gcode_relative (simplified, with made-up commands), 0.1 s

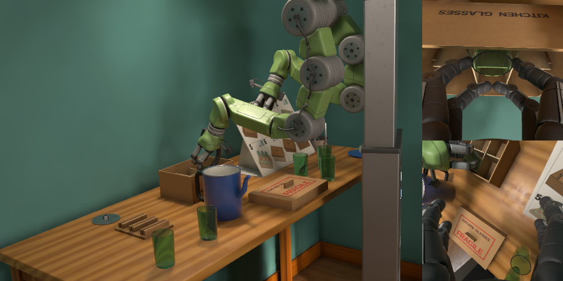R 338 -128 234, 35 43 -83, 19 -90 -39, 126, tips 18 -74 147, 18 74 147, -18 74 147, -18 -74 147. L 499 52 104, 45 -17 -88, 34 94 0, 50, tips 18 32 147, 18 -34 147, -18 -8 141, -18 8 141. Base. Camera -213 1800 640, 35 -91 -23, -94 -34 -7

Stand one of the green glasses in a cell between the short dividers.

T2 G91 G1 X0.2 Y-0.4 Z-0.4 A0.0 B0.0 C0.0 S32.9
T2 M100 (thumb) 0.1 21.9 4.9
T2 M100 (index) 0.0 -26.0 7.4
